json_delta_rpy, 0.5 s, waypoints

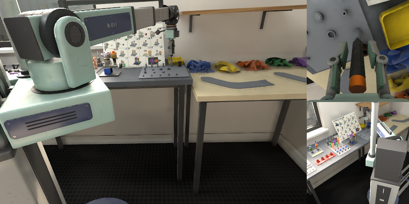R 683 441 951, 0 0 -100, 78 62 0, 36. Base. Camera 68 -543 1161, 39 81 -44, 89 -45 -5

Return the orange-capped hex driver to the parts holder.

{"arm": {"position": {"x": -8.6, "y": -4.2, "z": 88.3}}}
